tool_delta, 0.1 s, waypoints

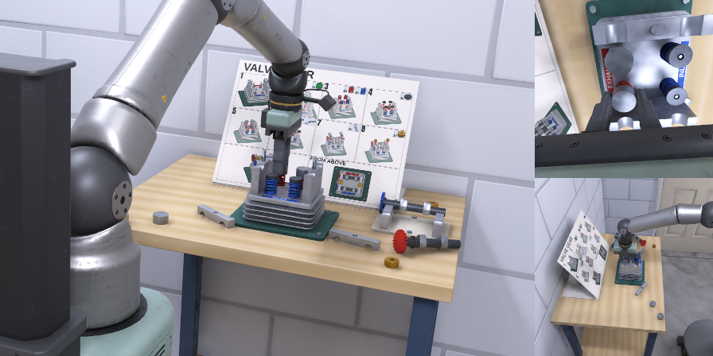R 61 442 1525, 0 100 0, -28 0 -96, 29. Camera 545, 2 29 96, 100 -8 0

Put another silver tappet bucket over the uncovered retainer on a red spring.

R500500500500500500511
